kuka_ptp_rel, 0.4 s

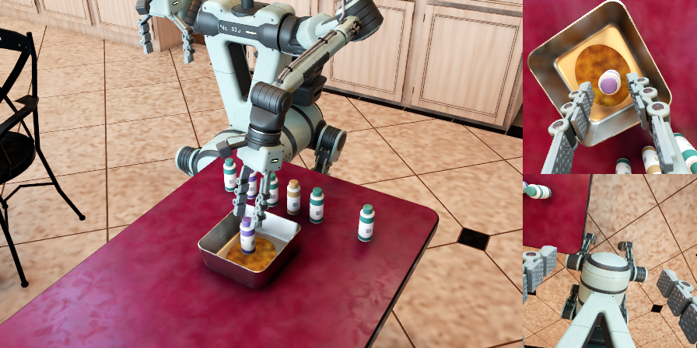R joints 132 10 -99 78 -49 98 -112, 479 45 1044, 0 0 -100, 0 -100 0, 116. L joints -51 136 33 68 129 -63 -13, 685 408 853, 25 -8 -97, -32 -95 0, 44. Torso joints 239. Camera 1372 899 1519, -69 -46 -56, -54 84 -2

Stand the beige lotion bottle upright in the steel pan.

L: PTP_REL {A1 7.02, A2 -7.04, A3 0.55, A4 7.71, A5 -2.45, A6 -4.62, A7 -11.01}
L: GRIP(49.8)
